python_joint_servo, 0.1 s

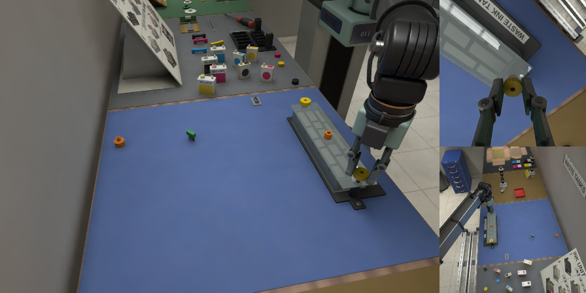R joints 31 95 184 184 0 -95 -163, 758 -422 74, 0 0 -100, 74 67 0, 25. Torso joints 567. Base. Camera 1093 -734 480, -74 11 -66, 17 98 -2
arm.servo_j([0.537, 1.652, 0.184, 0.184, 0.000, -1.656, -2.845])
arm.gripper.move(0.025)
torso.move(0.567)
base.move(0.000, 0.000, 0.000)

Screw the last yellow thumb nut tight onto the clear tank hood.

arm.servo_j([0.537, 1.641, 0.184, 0.184, 0.000, -1.645, -2.845])
arm.gripper.move(0.019)
